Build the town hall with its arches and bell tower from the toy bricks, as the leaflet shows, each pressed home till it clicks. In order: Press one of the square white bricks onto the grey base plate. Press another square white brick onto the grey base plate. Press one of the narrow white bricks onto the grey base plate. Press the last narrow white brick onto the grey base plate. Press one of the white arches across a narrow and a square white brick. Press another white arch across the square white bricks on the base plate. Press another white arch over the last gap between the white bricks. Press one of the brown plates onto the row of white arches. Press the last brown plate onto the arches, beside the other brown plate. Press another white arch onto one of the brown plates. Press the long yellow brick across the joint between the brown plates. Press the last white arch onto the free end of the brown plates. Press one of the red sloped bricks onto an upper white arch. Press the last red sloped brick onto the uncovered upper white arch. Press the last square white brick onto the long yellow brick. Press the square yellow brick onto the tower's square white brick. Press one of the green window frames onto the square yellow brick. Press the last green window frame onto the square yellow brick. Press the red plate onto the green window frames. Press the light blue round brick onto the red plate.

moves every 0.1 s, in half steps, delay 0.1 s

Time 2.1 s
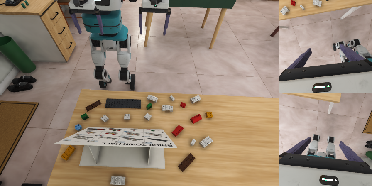C556 R422621443500600500400500507128e348562440 L517615432500600500400500507128e556548496

hold
R500494500 L500494500
R500480500e500482500 L500480500e500482500
R500464500e500464500 L500464500e500464500
R500456500e500456500 L500456500e500456500
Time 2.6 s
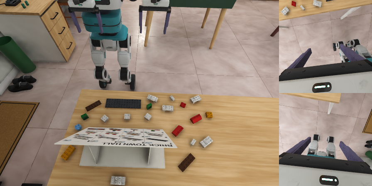C556 R422617443500600500400500507128e348561440 L517611432500600500400500507128e556547496

R500456500e500458500 L500456500e500458500
R500464500e500462500 L500464500e500462500
R500480500e500474500 L500480500e501474498
hold
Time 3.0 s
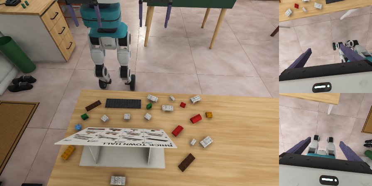C556 R422609443500600500400500507128e348551440 L517602432500600500400500507128e556538496

hold
hold
hold
hold
B501500503
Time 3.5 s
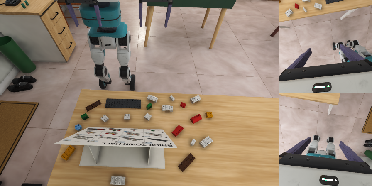C556 R422609443500600500400500507128e348550440 L517602432500600500400500507128e556536496

B503500513
B506500525
R503500499 L502502501 B510500537
B513501548
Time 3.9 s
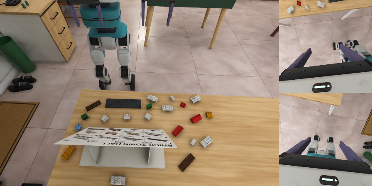C556 R426608441500600500400500502128e351550435 L521602435500600500400500501128e557536500

L502500501 B515501557
B516501564
B518501570
B519501574
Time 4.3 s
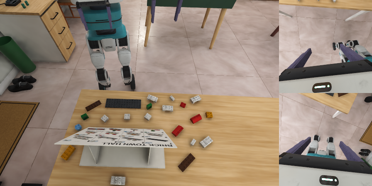C556 R441609435500600500401500483128e366550417 L536602447500600500401500483128e558537516

B519501575
L502500501 B519501573
B518502570
L500500500 B517502566
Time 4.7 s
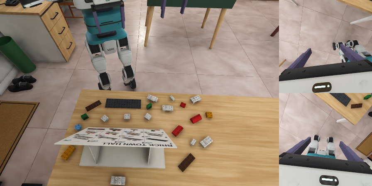C556 R460609431500600500408500461128e392550397 L550602464500600500408500461128e556537537

B515501559
B512500550
B510500539
L498500499 B507500528
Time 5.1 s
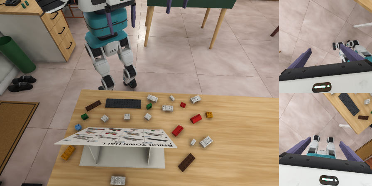C556 R475609432500600500416500446128e415550385 L558602480500600500416500446128e551537554

B504500516
R498500499 L499498497 B503500505
B509500500
B519500499
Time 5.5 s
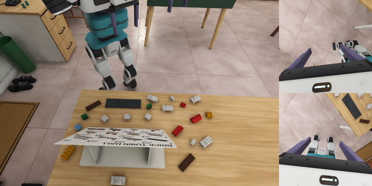C556 R479608432500600500418500442128e423550382 L559602483500600500418500442128e549537558

B531500500
B542500500
L501502498 B550500500
B557500500
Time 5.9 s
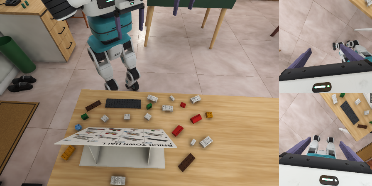C556 R487608420500600500418500443128e430550372 L568602470500600500418500442128e556536547

B561500500
B563500500
B564500500
B562500500
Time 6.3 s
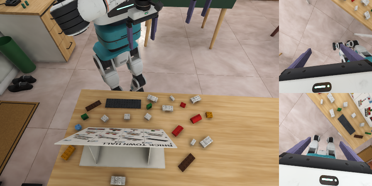C556 R503609397500600500418500443128e445550350 L584602448500600500418500442128e571536525

B558500500
B552500500
B544500500
B535500500
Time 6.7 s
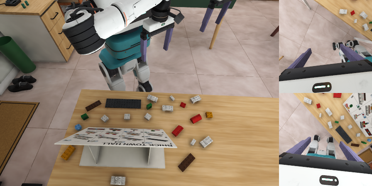C556 R518609376500600500418500443128e460550329 L598602427500600500418500442128e586536504

B525500500
B514500500
B504500498
B500500490
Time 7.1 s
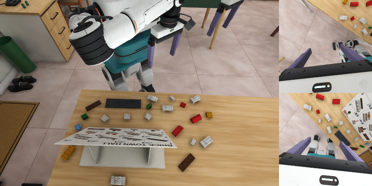C556 R523609368500600500418500443128e467550319 L604603419500600500418500442128e593536494

B501500478
B503500465
L501502496 B505500454
R498500499 L499500497 B506500445
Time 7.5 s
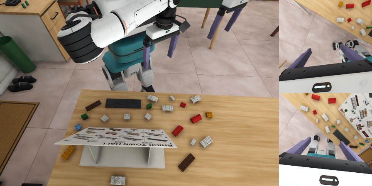C556 R518609365500600500414500449128e460550320 L603602409500600500414500449128e597536486

B506500438
B507500432
B507499427
L499500497 B507499425
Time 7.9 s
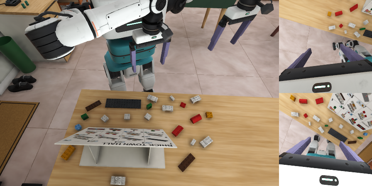C556 R505609356500600500405500468128e441550323 L597602382500600500406500467128e607536461

B507500425
B507500427
B507499431
B506499437
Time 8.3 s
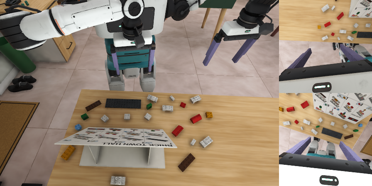C556 R489609350500600500400500490128e418550332 L584602354500600500401500490128e611536428

B505500445
L501500503 B504500455
B503500466
L502500501 B502500477
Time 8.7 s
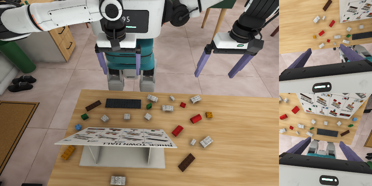C556 R476609347500600500400500506128e403550343 L571602337500600500400500506128e610536403

B501500489
R502500501 L503500502
hold
hold
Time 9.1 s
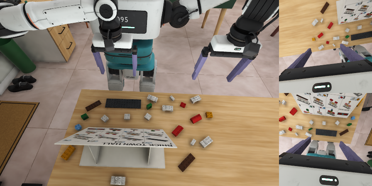C556 R474609347500600500400500509128e399550346 L569602334500600500400500509128e609536397

hold
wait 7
L502500501
L503500502499498502500
L503500502499496504500
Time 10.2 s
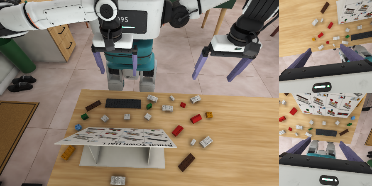C556 R474609347500600500400500509128e399550346 L569602334500600500400500508128e609537398

L505502503500494507500
L505504503500494507500e512518515
L505504503499494509500
L504504505498492511500
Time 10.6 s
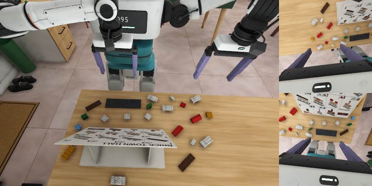C556 R474609347500600500400500509128e399550346 L570603335495600499400495504128e611540400

L504506505498492511500
L499508504499494512500
L495508504500494514500
L491510503500494517500e513542506
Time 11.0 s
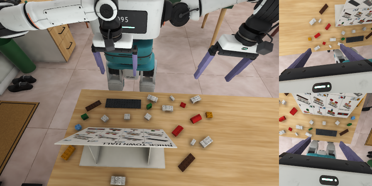C556 R474609347500600500400500509128e399550346 L570604336485599497401485499128e615548403

L484510502500496517500e513546502
L478510500500498514500e512548493
L472510498500502514500e511552488
L469510496502504516500e509556480
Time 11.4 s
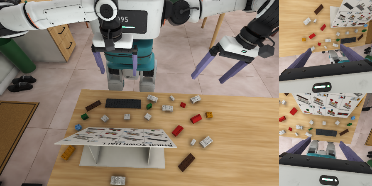C556 R474609347500600500400500509128e399550346 L566606336473596497404473496128e617558404

L463508494502506516500e506552473
L457504493502508516500e503544463
L454502493502512511500
L452500492502514508500
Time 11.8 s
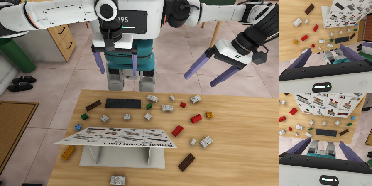C556 R474609347500600500400500509128e399550346 L558608335462592500408462501128e618569398

Re500502500 L450496493500516507500e492524451
L450492493498516503500e490512447
Re500500500 L447488493498518499500e486504442
L451490494499518497500e484496441
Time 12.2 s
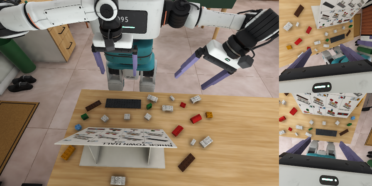C556 R474609347500600500400500509128e399550345 L547607333459591504410459513128e617575387

Re500500500 L457488495499518494500e481488446
Re500502500 L462486499497518491500e479480449
L468484498496516488500e480474455
L472486498495514487500e476466457
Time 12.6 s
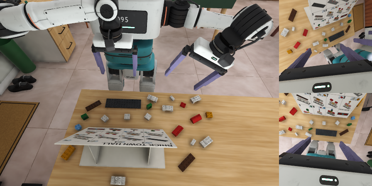C556 R474609347500600500400500509128e399551345 L537604332465593508410464526128e612573374

L477486499496512485500e479464464
L482486498496510485500e476462467
L488486497494510484500e476460472
L492486497494508484500e478460478
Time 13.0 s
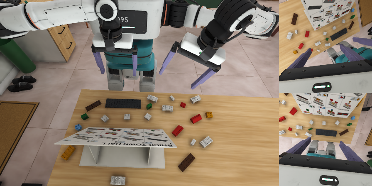C556 R474609347500600500400500509128e399551345 L533601332478597508409476535128e607565365

L497486498494506484500e480460484
L499486497494504484500e482462488
L499488497494504484500e484462492
L502490497495502487500e486466496
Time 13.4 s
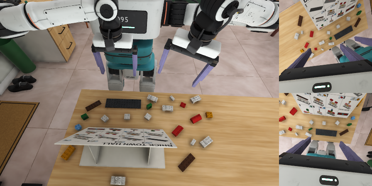C556 R474609347500600500400500509128e399550345 L532598331491600504409490540128e602556361

L504490498495500489500e488476497
L504492498496500492500e491482499
L501494498497502493500e493482500
L501496498
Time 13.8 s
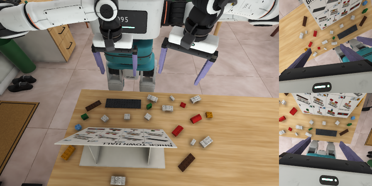C556 R474609347500600500400500509128e399551345 L533596331499600500409499541128e600550360

hold
hold
R483504500500500500460 L500500500500500500460
R463510502500502500460 L499502502500500500460
